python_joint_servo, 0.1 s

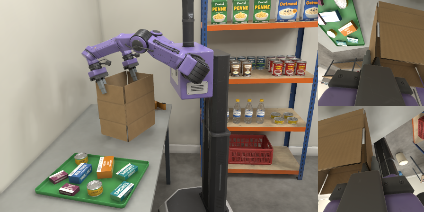R joints 137 69 52 128 94 103 -120, 337 -213 350, -26 22 -94, -64 -77 0, 7. L joints 125 -16 33 55 17 -114 36, 516 8 350, -28 23 -93, -64 -76 0, 7. Torso joints 826. Base. Camera 391 1457 777, -11 -93 -35, -99 13 -4
right.servo_j([2.386, 1.212, 0.915, 2.242, 1.637, 1.800, -2.099])
right.gripper.move(0.007)
left.servo_j([2.188, -0.271, 0.581, 0.956, 0.304, -1.995, 0.624])
left.gripper.move(0.007)
torso.move(0.826)
base.move(0.000, 0.000, 0.000)

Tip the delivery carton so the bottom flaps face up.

right.servo_j([2.375, 1.201, 0.916, 2.223, 1.660, 1.803, -2.121])
right.gripper.move(0.000)
left.servo_j([2.202, -0.259, 0.584, 0.980, 0.283, -1.954, 0.604])
left.gripper.move(0.000)
base.move(0.000, 0.000, 0.095)
